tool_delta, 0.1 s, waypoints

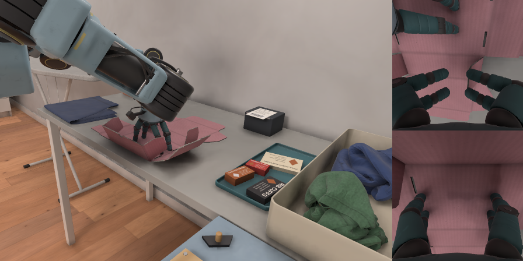R -128 389 837, 0 100 0, -75 0 66, 112, tips 19 -65 132, 19 67 131, -19 67 131, -19 -66 131. L -122 350 963, 10 99 -9, -74 13 66, 25, tips 19 20 107, 19 -21 108, -19 -20 108, -19 20 107. Base. Camera 404, 2 38 93, 100 -5 0

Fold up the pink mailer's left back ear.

R501501509499500500489t500504501i500495503m500497501r500506502 L500484518500499500505t500503501i500499500m500498501r500503502 B500500500
